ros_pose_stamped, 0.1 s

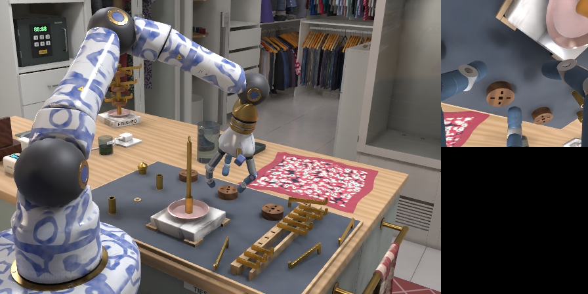R 535 -35 102, 3 26 -97, -11 96 25, 65, tips 0 -41 146, 35 20 146, -35 21 146. Base. Camera -376 -604 572, 79 51 -34, 55 -83 3
pose: {position: {x: 0.5346, y: -0.0354, z: 0.1022}, orientation: {x: -0.053, y: 0.990, z: 0.129, w: 0.021}}
gripper: {position: 0.0652}
thumb: {thumb_x: 0.0000, thumb_y: -0.0406, thumb_z: 0.1462}
index: {index_x: 0.0354, index_y: 0.0201, index_z: 0.1463}
middle: {middle_x: -0.0349, middle_y: 0.0205, middle_z: 0.1462}
base: {forward: 0.0000, left: 0.0000, turn_left: 0.000}

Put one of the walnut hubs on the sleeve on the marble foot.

pose: {position: {x: 0.5828, y: -0.0092, z: 0.0846}, orientation: {x: -0.102, y: 0.993, z: 0.059, w: 0.015}}
gripper: {position: 0.0651}
index: {index_x: 0.0350, index_y: 0.0207, index_z: 0.1462}
middle: {middle_x: -0.0355, middle_y: 0.0200, middle_z: 0.1461}
base: {forward: 0.0001, left: 0.0000, turn_left: 0.000}
